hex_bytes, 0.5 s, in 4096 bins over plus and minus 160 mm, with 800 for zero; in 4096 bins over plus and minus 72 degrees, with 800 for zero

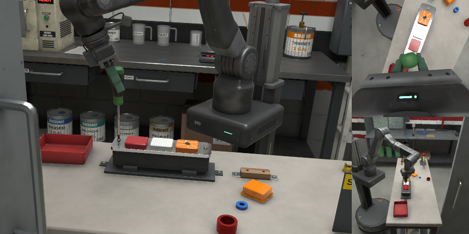R -137 310 1026, 38 92 13, 34 -1 -94, 32. Base. Camera 546, 2 36 93, 100 -5 0

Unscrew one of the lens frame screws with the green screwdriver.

7FD8037FE8617FE733FFF800800800
